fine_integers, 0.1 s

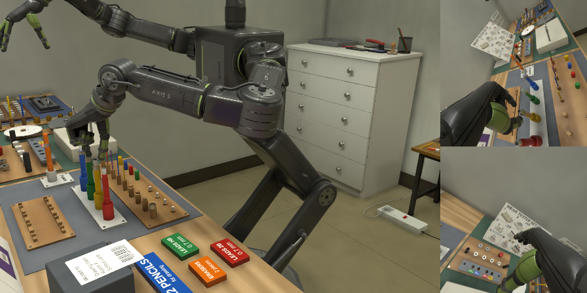R 606 -232 355, 0 0 -100, 100 0 0, 96, tips 15 -12 123, 21 106 124, 4 106 125, -13 107 122, -28 104 102. L 504 200 150, 1 0 -100, -62 79 -1, 12, tips 16 -27 125, 15 -65 126, 7 -44 69, -10 -41 61, -22 -40 55. Base. Camera 629 1128 505, -41 -84 -36, -90 44 0
60606,-23179,35545,-22201,-22213,40,9600,1494,-1202,12307,2112,10563,12425,394,10632,12533,-1255,10667,12163,-2815,10435,10223,50429,19998,15009,-10259,29622,-95,1228,1553,-2715,12505,1544,-6482,12573,666,-4404,6933,-972,-4122,6124,-2175,-4035,5532,0,0,0

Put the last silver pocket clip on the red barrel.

60602,-23259,35537,-22206,-22218,34,9600,1492,-1200,12307,2112,10562,12425,393,10631,12533,-1256,10666,12164,-2816,10434,10224,48193,22106,15445,-10268,29637,-79,1554,1560,-2513,12504,1488,-6762,12572,666,-4406,7124,-975,-4030,6370,-2074,-3876,5837,-1,-9,1
